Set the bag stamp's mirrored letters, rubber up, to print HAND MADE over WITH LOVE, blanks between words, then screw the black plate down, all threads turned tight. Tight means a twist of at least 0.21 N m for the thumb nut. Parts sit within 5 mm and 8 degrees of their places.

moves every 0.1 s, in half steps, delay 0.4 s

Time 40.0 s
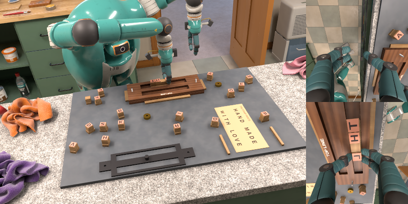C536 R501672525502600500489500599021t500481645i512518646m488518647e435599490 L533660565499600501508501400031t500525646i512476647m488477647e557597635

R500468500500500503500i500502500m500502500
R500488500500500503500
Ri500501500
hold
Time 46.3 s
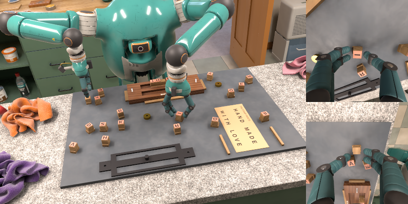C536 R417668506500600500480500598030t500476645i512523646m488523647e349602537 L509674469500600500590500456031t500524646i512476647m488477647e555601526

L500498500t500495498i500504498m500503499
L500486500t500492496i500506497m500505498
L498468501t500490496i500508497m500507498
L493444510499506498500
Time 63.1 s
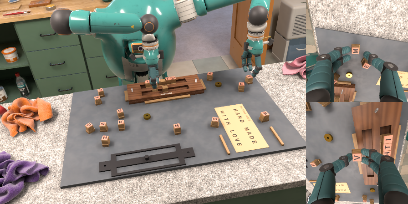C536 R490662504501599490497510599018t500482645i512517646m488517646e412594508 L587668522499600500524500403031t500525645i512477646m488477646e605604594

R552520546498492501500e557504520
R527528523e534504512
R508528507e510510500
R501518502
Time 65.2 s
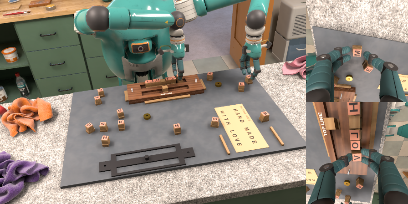C536 R514671527500600493483507598018t500482645i512517646m488517646e442598512 L586673523500600500526500403031t500525645i512477646m488477646e605605594

hold
hold
Rt500508497m500494498 L500504500t500499500i500501500m500501500
Rt500503499i500497499m500497499 L500506500t500496500i500505500m500504500
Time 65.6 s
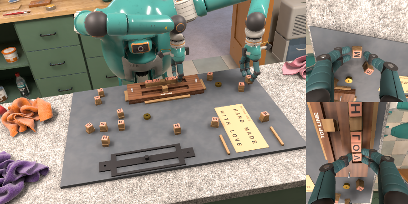C536 R513672527499600500483500599018t500482645i512517646m488517646e441600511 L586674523500600500526500403031t500525645i512477646m488477646e605605594

Rt500499500i500501500m500501500 L500506500
Rt500498500i500502500m500502500 Lt500496500i500505500m500504500
Rt500497500i500503500m500503500 Lt500496500i500505500m500504500
R500498500t500496500i500504500m500504500 L500496500t500496500i500505500m500504500
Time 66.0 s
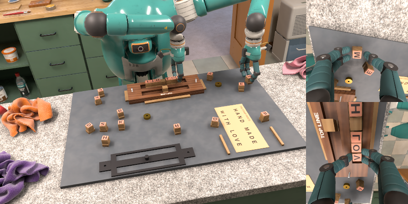C536 R513672527499600500483500599018t500482645i512517646m488517646e441600511 L586675523500600500526500403031t500524645i512477646m488477646e605605594

R500484500i500504500m500504500 L500484500t500496500m500504500
R496470498t500497500 L497468500500502500500t500497499i500502499m500502499
R483464487500506500500m500502500e477478499 L490446500500512500500t500494497i500504498m500504498
R464468472500512500500e459474495 L478432497501526502500t500491496i500507497m500506497
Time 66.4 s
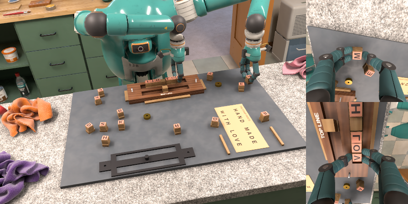C536 R513673526499600500483500599023t500480645i512520646m488519646e441600511 L586675523500600500526500403020t500519645i512483647m488482646e605605594

R437480452500520500500t500499500 L454448492503554500500m500506498
R415494436500528500500 L430476490504578499500t500491497m500507498
R405502429501532502500e403498483 L417494489504592502500
R404500427500532500500e403498490 L414498489504598502500e485478449
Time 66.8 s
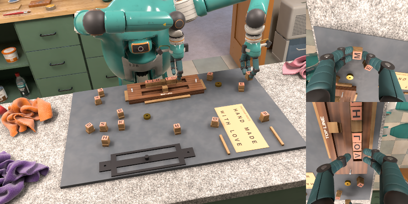C536 R510666525499600500486500599030t500476645i512523647m488523646e436596511 L584667523500600500520500402018t500518645i512483646m488483646e605604594

R405500429500532500500e405500496 L416500487502600503500
R404500427500534500500e407502502 L414498489504600505500
R404500427498532501500e413502507 L414500489504600505500
R404500427498532501500 L414500489502600506500
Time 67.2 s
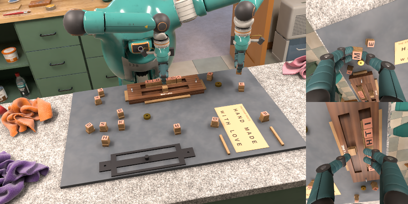C536 R495665513499600500504500600031t500476645i512523647m488523646e421595508 L572662521499600502470502405018t500518645i512484646m488483646e604602587

R404498427500532500500 L413500487503600508500
R404500427500532500500 L414502489503600508500
R405500426500532500500e440508517 L416500487503600508500
R406500427500534500500e449504518 L416500487502598509500
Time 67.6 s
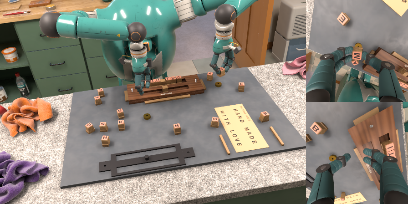C536 R471665495499600500531500595031t500475645i512523647m488523646e396596508 L551661519500600505409502460017t500518645i512484646m488483646e597596571

R406500427500534500500e453508517 L414500489502598509500
R406500427498532501500e461512514 L414500489503600510500
R414502434498528501500e471508511 L414500489503600510500
R427504445500524500500 L419500488501594512500
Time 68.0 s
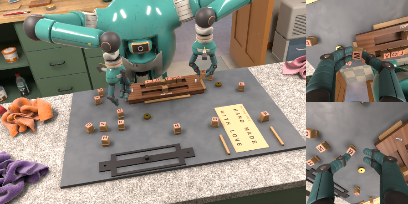C536 R450665479500600500553500585031t500475645i512523647m488523646e381599512 L532662516499600509406496533017t500518645i512484646m488483646e589595556

R455514466500516500500 L434510492500576510500e457510455
R481522484 L454522495500556507500e468512467
R496516495498502501500 L478526497501530504500
L492528499501510502500
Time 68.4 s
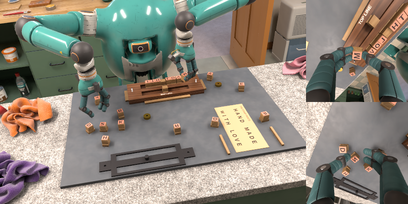C536 R430665464500600500571500570031t500475645i512523647m488523646e375601515 L514661514499599511453490588017t500518645i512484646m488483646e578596543

R501500502 L500520500
hold
L501500502498500501500
R500500500
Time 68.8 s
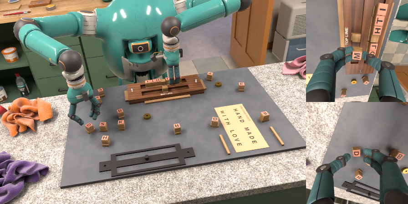C536 R426668460500600500575500566031t500475645i512523647m488523646e374602514 L505666513498599512486487598017t500518645i512484646m488483646e573599537

hold
L499500498
R500502497 L496502498499496498500
R500506497 L493504498499494498500
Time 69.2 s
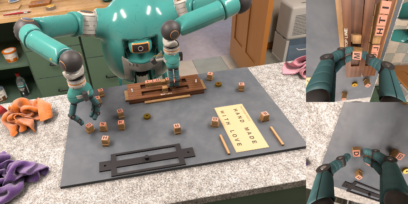C536 R426668461500600500575500566031t500475645i512523647m488523646e374602515 L505668513498599512487488598017t500518645i512484646m488483646e573599537

R500508497 L490506497497494500500
R500508497500498500500 L493506498497494500500
R502508496 L497508500
R502508496 L500508497
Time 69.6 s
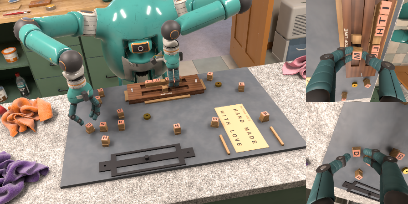C536 R426668460500600500575500566031t500475645i512523647m488523646e374602514 L505668513498599511485488598017t500518645i512484646m488483646e572599537

R502510499 L501506492
R500510500 L501506494494500499500
R500510500 L498508501488500497500
R500510500 L498510504483500497500
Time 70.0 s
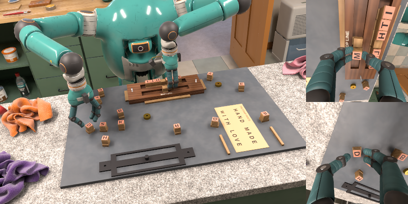C536 R426670460500600500574500567031t500475645i512523647m488523646e375603514 L504669512498599510482490598017t500518645i512484646m488483646e572600536

R499510498 L496510505483500497500
R499510498 L494510505486500498500
R499510498 L493508500492500499500
R500508500
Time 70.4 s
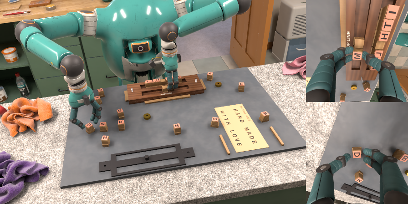C536 R426672460500600500574500567031t500475645i512523647m488523646e375604513 L504670512500600505482495598017t500518645i512484646m488484646e572599537

hold
L500500500
hold
hold
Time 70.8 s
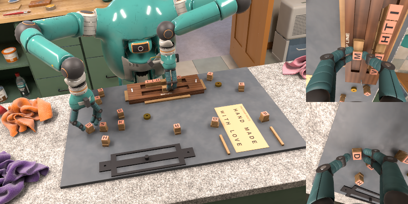C536 R426674459500600500574500567031t500475645i512523647m488523646e375605513 L502672512501600496482504598017t500518645i512484646m488483646e572598536

R500502500t500504500i500495500m500495500 Lt500495498i500504499m500503499
R500506500500498500500 Lt500499500i500501500m500501500
Rt500504500i500495500 Lt500501500i500499500m500499500
Rt500504500i500495500m500495500 Lt500503500i500497500m500498500
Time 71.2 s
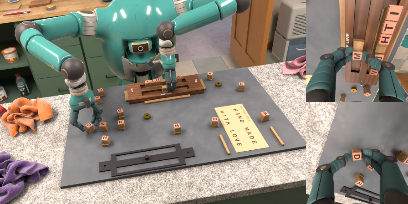C536 R426675460500600500574500567031t500475645i512523647m488523646e375605513 L502672513501600496482504598017t500518645i512484646m488483646e572598536

Rt500504500i500496500m500496500 Lt500503500i500496500m500496500
R500498500t500502500 L500498500t500503500i500496500m500496500
R500486500t500503499i500498499m500498499 L500484500i500496500
R501468502t500507497i500495498m500496498 L504470502500502500500t500502500i500497500m500497500e504480512
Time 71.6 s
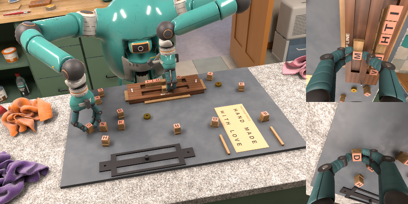C536 R426675460500600500574500568021t500480645i512518647m488518646e374606513 L502672513501600496482504598021t500520645i512483646m488482646e572598536

R512444509498494501500t500510496i500493497m500494497 L519464509500508500500
R528430521497488500500e504468509 L539468519502516499500
R559448546497476500500i500493498m500493498e512466506 L565480531502526499500t500501500i500499500
R584476567496464501500e522474499 L588494542503534500500
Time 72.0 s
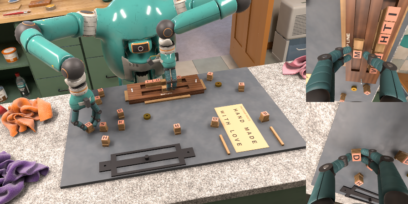C536 R426672460500600500574500568019t500481645i512517647m488517646e374604514 L503669512500600496482504598028t500523645i512478646m488478646e572596538

R599494576496458501500 L598500545503538500500
R602500581496456501500 L601502545503540498500
R603500583496454501500 L599500546503542498500
R603500583494454502500e564486482 L596502546503540498500
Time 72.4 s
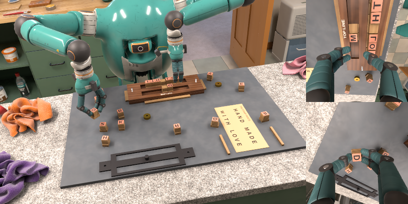C536 R435662467500600498564502577018t500482645i512516646m488517646e376599515 L513664517500600497497503600030t500524645i512477647m488477646e579595545

R603500583494456502500e575482484 L588504542503536498500
R603502583495456504500e585480487 L576504536502530499500
R602502581495454504500e592486489 L548514522502520499500
R600502578494456502500e595490494 L522522509502510499500
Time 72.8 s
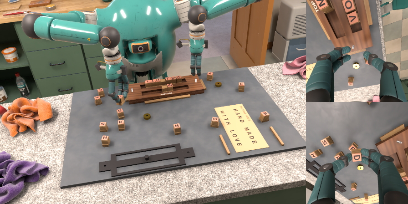C536 R461662486500600493530507595018t500482645i512516647m488517646e388596511 L537664529500600499530501595031t500525645i512477647m488477646e599600571

R579512563497466502500e580496498 L506516501
R556520546498476501500
R529528523500486500500
R510528507 L498500501
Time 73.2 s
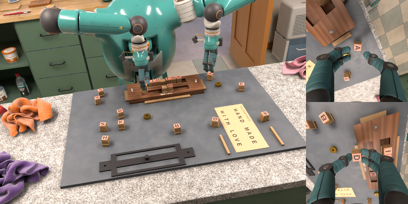C536 R481662502500599489501511599018t500482645i512516647m488517646e403593509 L548667534500600500544500590031t500525645i512477647m488477646e603602583

R500518500
R500506500
hold
hold
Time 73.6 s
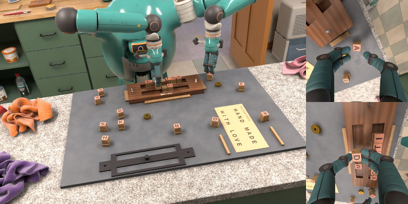C536 R491667511501599488485512598018t500482645i512516647m488517646e417594508 L548668534500600500545500589031t500525645i512477647m488477646e603603584

hold
R500504500500504500500 L497504500
R503508500502506499500 L494508502
R503508500 L492510503
R501508502 L494508502
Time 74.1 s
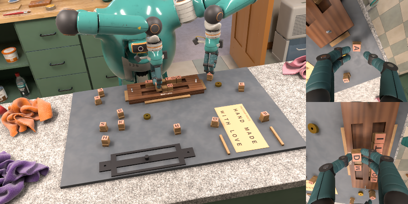C536 R491668511501599488485512598018t500482645i512516647m488517646e417595507 L548668534500600500545500589031t500525645i512477647m488477646e603603584

R499508506 L496508501
R499506508 L498510501500498500500
R501506504504500499500 L500510500
R502506499513500500500 L500510500
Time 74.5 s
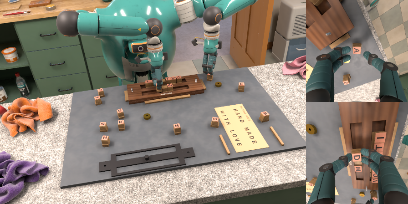C536 R492669511502599489488511599018t500482645i512516647m488517646e417596507 L547669534500600500545500589031t500525645i512477647m488477646e603603583

R501508494517500503500 L500510500
R504508492518500504500 L500510500
R506506495514500502500 L500508500
R506504498 L500508500
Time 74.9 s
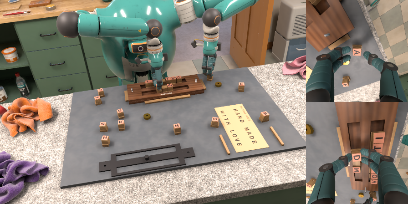C536 R492671511502600493488507599018t500482645i512516646m488516646e417597506 L547672534500600500544500590031t500525645i512477647m488477646e603603582

L500508500
hold
hold
hold
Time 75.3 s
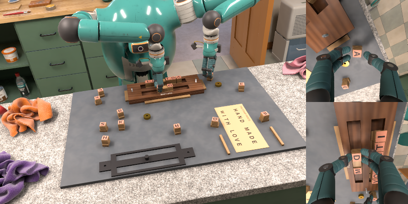C536 R492672511500600502488498599018t500482645i512516647m488516646e418601505 L547673534500600500544500590031t500525645i512477647m488477646e603604582

Rt500504499i500496499m500497499 L498502501t500496500i500505500m500505500
Rt500499500i500499500m500499500 L498504501
Rt500498500i500502500m500502500 Lt500496500i500505500
Rt500498500i500503500m500503500 Lt500496500i500505500m500505500
Rt500497500i500504500m500504500 Lt500496500i500505500m500505500
R500498500t500497500i500504500m500504500 L500498500t500496500
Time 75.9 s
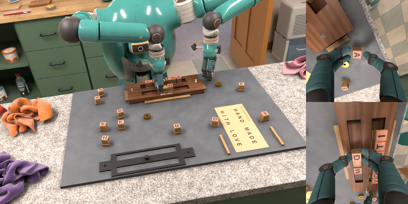C536 R493672511500600502488498599018t500481645i512516647m488517646e418601505 L547674535500600500544500590027t500523645i512479647m488479646e603604581

R500484500i500505500m500504500 L500486500t500497499i500502499m500501499
R498470497500504500500 L500470500498498501500t500494497i500504498m500504498
R483464483500516500500t500499500e480476507 L497446500498490501500t500490496i500507497m500506497
R463468467501532502500e463474507 L493432498500476500500t500491497
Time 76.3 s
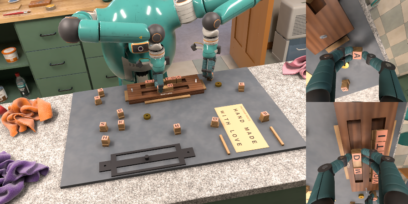C536 R493672510500600502488498599024t500479645i512519647m488519646e418601505 L547675535500600500544500590020t500520645i512483647m488483647e603604581

R437478445500556503500 L483446490500450500500t500491497m500507498
R417492425498576501500 L474474485498426501500i500507498e488480474
R407502415498586501500 L470494483497414502500
R407500415498586501500e428498511 L470498483497410502500
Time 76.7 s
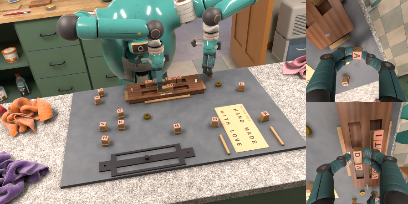C536 R490666508500600502496498600030t500476645i512523647m488523647e414597507 L546666534500600499539501592018t500518645i512484646m488483646e603602583

R407500415498586501500e434496514 L470500483498406504500
R407500415498586501500e442502513 L470500483498406504500
R407500415498586501500e451506511 L468500484495406504500
R408500416498584501500e461502511 L468500484495406504500
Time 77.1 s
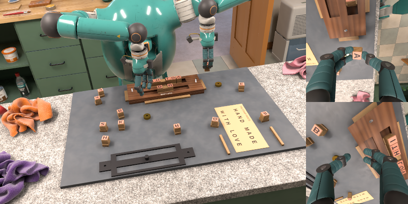C536 R472664492500600502551499586031t500476645i512524647m488523647e398596508 L541661531500600497485503599017t500518645i512484646m488483646e600599576

R417502425498576501500 L470500483496406505500
R431504434498566501500 L470500483498406507500
R457516459498542501500 L470500483496408508500
R479522481498518501500 L470500483495406506500
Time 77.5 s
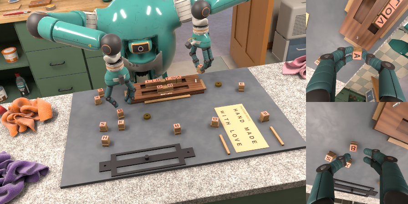C536 R452664473500600501593499538031t500476645i512524647m488523647e386596511 L534661528500600495425504566017t500518645i512484646m488483646e597596569

R494514495498504501500 L471500484496406508500e474484472
L470500483496406508500e477480475
R503500500500500500500 L470498483496406508500e473482473
L470500483496406508500e474486472
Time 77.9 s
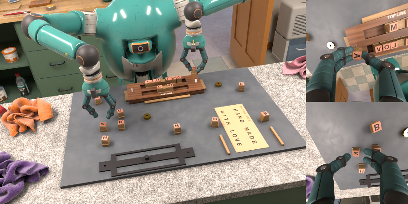C536 R439667461500600500600500498031t500476645i512524647m488523647e383599511 L527661524500600493400501502017t500518645i512484646m488483646e592595561

L468500484496408511500e474486475
L468500484496408511500e472484476
L470500483496408511500e471486477
L471502484496410511500e472488479
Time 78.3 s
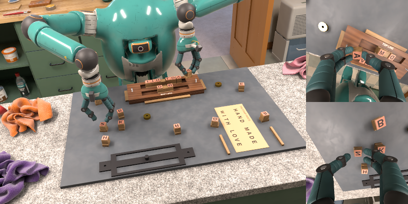C536 R438668461500600500600500497031t500476645i512524647m488523647e383599511 L522661520501600491417496444017t500518645i512484646m488483646e588592557

L478508487497426510500e476492481
R500498500 L483518490498448507500
L491528494498472504500
L497530500
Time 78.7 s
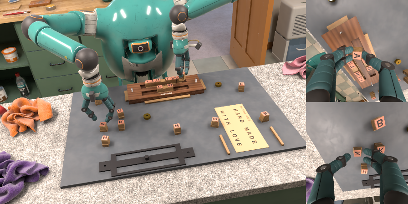C536 R439668461500600500600500497031t500476645i512524647m488523647e383599511 L514661516501599488480489403017t500518645i512484646m488483646e580588550

L500518500
L500506500
L500500500500500500500
hold
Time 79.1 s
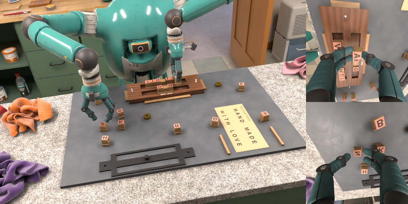C536 R439668461500600500600500497031t500476645i512524647m488523647e383599511 L511665514501599487513487402017t500518645i512484646m488483646e578589547

hold
R500502500 L498504501
R502506499500502500500 L497508500
R500508497 L494512499500500497500
R500508497500504500500 L496510498
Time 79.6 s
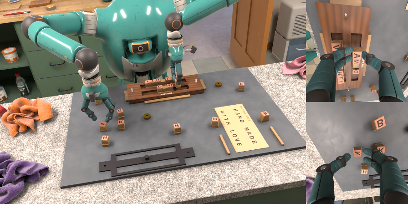C536 R439668461500600500600500497031t500476645i512524647m488523647e383599511 L511667515501599487513487402017t500518645i512484646m488483646e578589547

R500508497 L498510501
R500508497500502500500 L500508503
R502508499 L500506507
R502510499 L499506506506502501500
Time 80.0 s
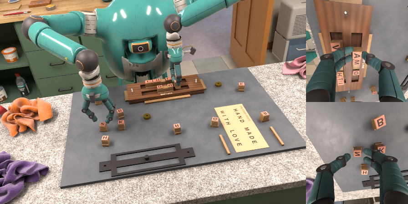C536 R439669461500600500600500496031t500476645i512524647m488523647e384600511 L510669514503599488513487402017t500518645i512484646m488483646e577589546

R500510500 L500506500511500502500
R500510500 L499508496517500503500
R500508500 L495508494517500503500
R500506500 L492506493514500502500
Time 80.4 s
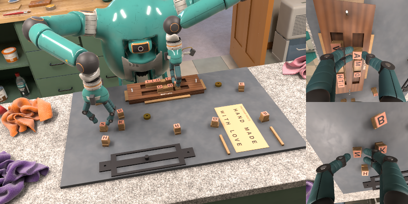C536 R439671460500600500600500494031t500476645i512524647m488523647e384601510 L510670515502599489513489401017t500518645i512484646m488484646e576590545

R500506500 L492504496508500501500
R500508500 L493502498
R500508500 L494502499
hold
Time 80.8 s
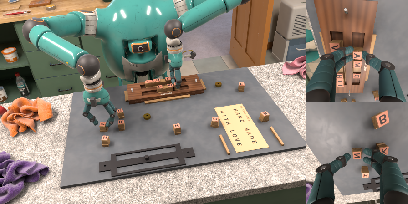C536 R439673460500600500600500494031t500476645i512524647m488523647e384602510 L509672514501600500513500401017t500518645i512484646m488484646e575593542

hold
Ri500499500m500499500 L500502500t500492497m500506498
R500502500t500504500i500494500m500495500 Lt500496499i500503499m500503499
R500504500499502498500 Lt500501500i500499500m500499500
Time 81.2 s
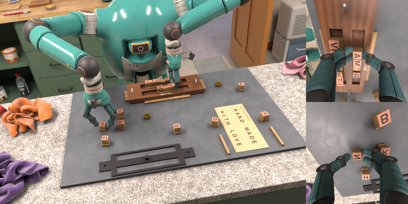C536 R439674460500600500600500494031t500476645i512524647m488523647e384602510 L508672514501600501513501401017t500518645i512484646m488484646e574593541

Rt500504500i500494500m500495500 Lt500502500i500498500m500498500
Rt500504500i500495500m500495500 L500502500t500503500i500497500m500497500
Rt500504500m500496500 Lt500503500i500496500m500496500
R500498500t500501500m500499500 L500498500t500503500i500496500m500496500
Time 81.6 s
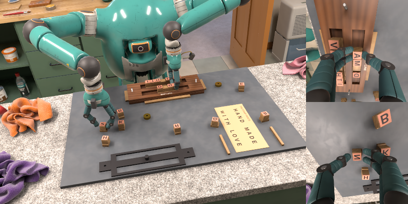C536 R439675460500600500600500494025t500478645i512520647m488520647e384602510 L508672514501600501513501401019t500519645i512483647m488483646e574593541

R500486500t500504498i500496498m500497498e504488502 L500484500i500496500m500496500
R502468503t500508497i500493497m500494498e504480505 L504470499
R510444513501508502500t500510496i500493497m500493497e506472508 L522466499500502500500t500501500
R522432526503520500500i500493498m500493498e508464511 L543470498500506500500i500499500e531490535
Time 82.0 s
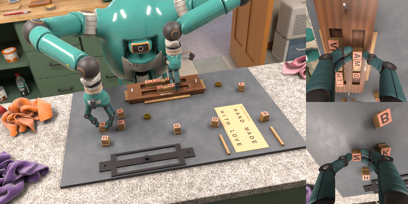C536 R439675460500600500600500493020t500480646i512517647m488517647e384602510 L508672514501600501513501401026t500523645i512479647m488479646e574593541

R548450552504542502500 L575482497500510500500e552502551
R573474575504562502500 L602492494500514500500e568514564
R587494590505572504500i500492497 L618502495500514500500e568522572
R589500593506576505500 L618502495500514500500e561524572
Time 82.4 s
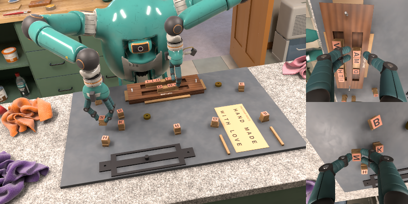C536 R441664463500600500599500486018t500481645i512516646m488516646e385597512 L513666514500600502511501401030t500524645i512477647m488477646e578591546

R591502597508580504500 L618500495500514500500e552524571
R590500595506580505500 L617500493499516498500e543520568
R589500593508578507500 L620502494499516498500e535518564
R585502591508574507500 L618502495500514500500
